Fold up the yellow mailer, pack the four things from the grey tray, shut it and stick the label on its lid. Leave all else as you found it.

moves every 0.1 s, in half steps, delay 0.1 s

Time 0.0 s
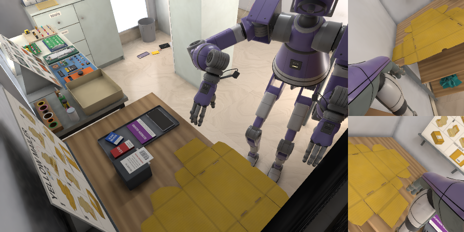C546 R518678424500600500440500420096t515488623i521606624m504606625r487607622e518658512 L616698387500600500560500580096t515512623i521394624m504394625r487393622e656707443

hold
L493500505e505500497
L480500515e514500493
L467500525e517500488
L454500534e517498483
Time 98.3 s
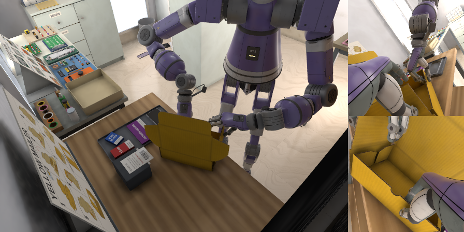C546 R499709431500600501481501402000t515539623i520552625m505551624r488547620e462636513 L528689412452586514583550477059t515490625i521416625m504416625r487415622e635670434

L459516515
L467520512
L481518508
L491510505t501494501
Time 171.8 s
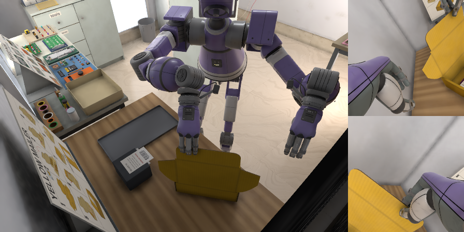C546 R502652361497597474488474404000t515539624i521552626m505551624r487549622e460634452 L578660363489598483551520584030t515476624i521430625m504431625r487430621e623671435

R503508528468502505500i499481491
R503512528465502505500
R506514528465500505500
R505518525465500505500
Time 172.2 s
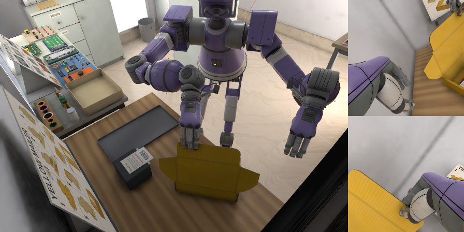C546 R503653366494588452489452413000t515539624i521551626m505551624r487549622e453640457 L578659364489598483551521584030t515476624i521430625m504431625r487430621e623671435

R505526522463500504500
R505532519463500504500e482550524
R504538517465500505500
R503544513465500505500
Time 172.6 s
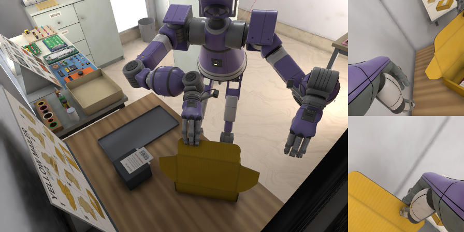C546 R504654371491571430491429430000t515540623i522552626m505552624r487550623e448650462 L578659364489598483551521584030t515476624i521430625m504431625r487430621e623671435

R502554507465502505500
R500560500468502505500
R498560496472500503500e509552520
R499552494477500502500e509538515
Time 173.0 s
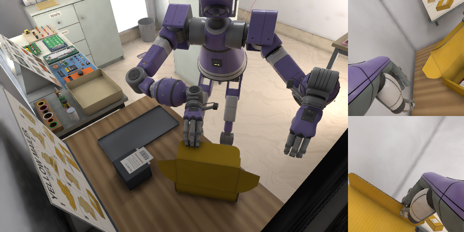C546 R504661373489550414494413451000t515539623i522552626m505552624r487550623e447662467 L578659364489598483551520584030t515476624i521430625m504431625r487430621e623671435

R498548493483500502500t504528487i498482492r501495497
R499544492490500502500
R499534492
R498524493504500498500
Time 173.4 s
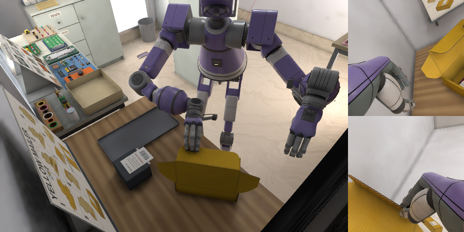C546 R504667372488537408496407463000t515538624i520552626m505553624r487552622e449669469 L578659364489598483551521584030t515476624i521430625m504431625r487430621e623671435

R498522493r501495498
hold
hold
R500516500510500498500t503522491i500486494m500494498r501496498 L495508493506498508500t500498500i500502500m500502500r500502500
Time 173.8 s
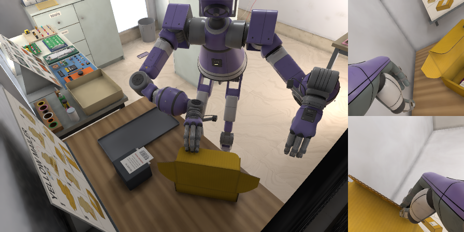C546 R504667372488536407496407464000t515538624i520552626m505553624r487552622e449669469 L578659364489598483551521584030t515476624i521430625m504431625r487430621e623671435

R502510507513500497500t501508497i500495498m500498499r500499499 L492514491511496515500t501496499i500501500m500501500r500503500
R503498518515500497500t500499500i500501500m500501500r500501500 L490518490513496519500t501488497i500505499m500503499
R506486528519500495500t500499500i499501500m500502500r500502500 L488520490513496521500t500499500i501500500m500501500
R506472534527502496500t500499500i499502500m500503500r500502500e485470496 L488520490516494521500t500494499i500504500m500502500
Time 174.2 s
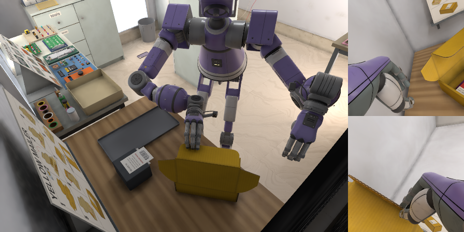C546 R505666375489542410495409458003t514536624i520554626m505554624r487553622e448669470 L576662362478597490546519587020t515469623i521434625m504433625r487433621e621672435

R504462537532502495500t500498500i499502500m500503500r500503500e485458490 L489518491516494521500t500505502i500499501m500500501
R494458539535500495500t500495500i500507500m500506501r500507500e478454495 L489520491516494521500t500504501
R483466540535500495500t500490500i501514499m500511501r501509499e473456501 L491522492515496520500
R471474536533502488500t501493500i502515499m500508501e472462508 L489520491513496521500
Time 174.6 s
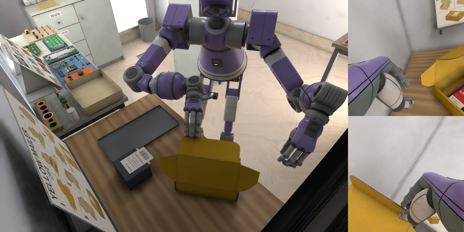C546 R505659384490561422492421439011t514533624i519559626m505559625r487558622e444661469 L573666361464593500540515590024t515472624i521433625m504433626r487433621e618675435

R462488528529506477500i501507499m500505500r500508500e472476516 L488520490513494521500
R457504514524508465500i501500500 L485518487515496520500
R455518504520512457500t500499500i500497500 L486518483518496520500
R453524500517514454500 L481516476518498522500
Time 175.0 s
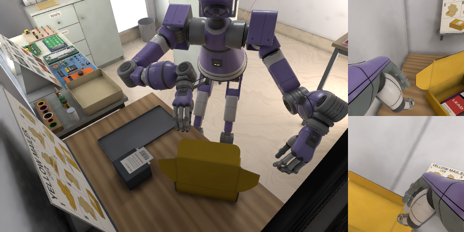C546 R497658389501577436475438426025t515527624i521569626m505566625r487567622e439656472 L570670359449586509535511593025t515473624i521433625m504433626r487433621e614677435

R453526500517514454500i500499500 L477516468518500522500
R453526497517512454500m499501500 L473510460516502518500
R448526491518508456500 L472506456516504516500
R443528479520494460500e473494540 L472504459513504513500
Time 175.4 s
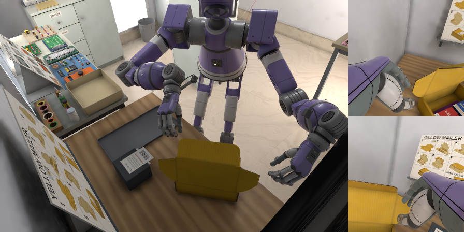C546 R488664389523581445450462422025t515527624i521567626m504567625r487567622e434661479 L564672352437575520535504594025t515473624i521433625m504433626r487433621e608675430

R441528465521480462500e471484536 L477502465511504509500
R440522453518468468500 L485500477506502505500
R442518445515460476500
R445514441511458480500
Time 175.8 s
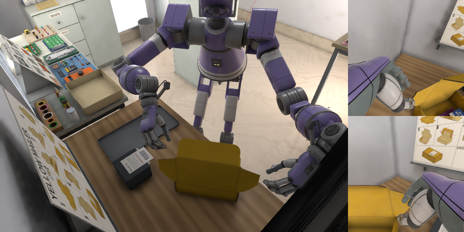C546 R476669382551578464457487410025t515527624i521567626m504567625r487567622e429658486 L560673346433569527537499593025t515473624i521433625m504433626r487433621e602667424

R447514441511460480500
R452514445510464482500
R463512454507468485500
R480508473503478490500
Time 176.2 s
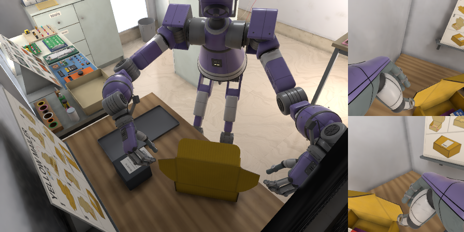C546 R466672371569571488484499401025t515527624i521567626m504567625r487567622e435655476 L560673346433570527537500593025t515473624i521433625m504433626r487433621e602667424

hold
R497502500
hold
hold
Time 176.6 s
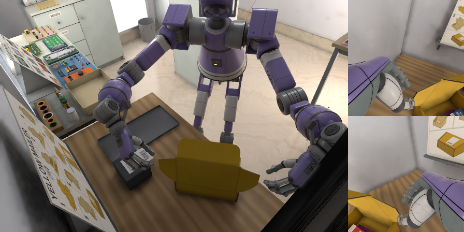C546 R465672369572569493491500400025t515527624i521567626m504567625r487567622e440653469 L560673346433570527537500593025t515473624i521433625m504433626r487433621e602667424

hold
R511506493 L486504501
R526510488 L469510503
R538512485 L459512505
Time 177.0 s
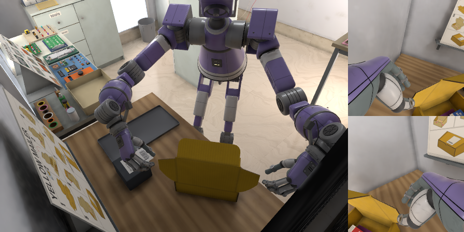C546 R467673368572569493490500400025t515527624i521567626m504567625r487567622e441653469 L558673346433569527537500593025t515473624i521433625m504433626r487433621e602668424

R541510487 L457512508
R542508490 L458510510
R535506492 L465506508
R519504495 L481502505
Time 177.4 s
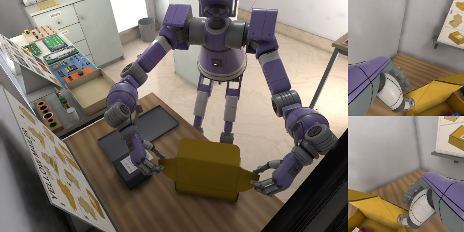C546 R475675366572569493490500400025t515527624i521567626m504567625r487567622e444655467 L549675348433570527537500593025t515473624i521433625m504433626r487433621e598671425

R507502498
hold
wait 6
Rt500504500i500494500m500496500r500495500 Lt500495500i500505500m500506500r500504500
hold
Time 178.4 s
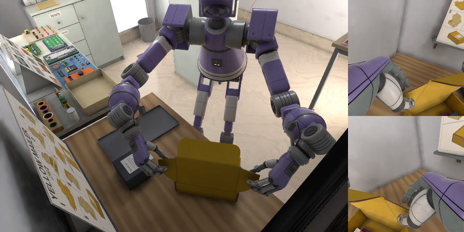C546 R477676365572569493490500400025t515527624i521567626m504567625r487567622e444655466 L548675348433569527537500593025t515473624i521433625m504433626r487433621e597672425

Rt500504500i500494500m500496500r500494500 Lt500495500i500506500m500506500r500504500
Rt500504500i500494500m500496500r500494500 Lt500496500i500506500m500506500r500504500
Ri500494500m500496500r500494500 Lt500496500i500506500m500506500r500504500
Rt500504500i500494499m500496500r500494500 Lt500496500i500506500m500506500r500504500
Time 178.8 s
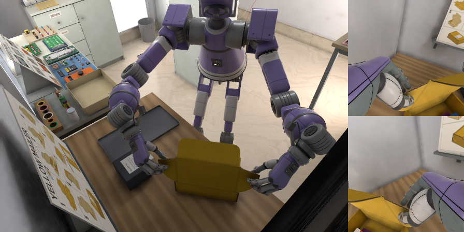C546 R477676365572569493490500400015t515531624i521560626m504562625r487561622e444655466 L548675348433570527537500593013t515468624i521440626m504441626r487438621e597672425

Rt500504500i500494499m500496500r500494500 Lt500495500i500506500m500506500r500505500
Rt500504500i500495500m500496500r500494500 Lt500495500i500506500m500505500r500504500
Rt500504500i500496500m500495500 Lt500495500r500505500
Rt500501500i500498500m500495500 Lt500494498i500504498m500503498r500508500
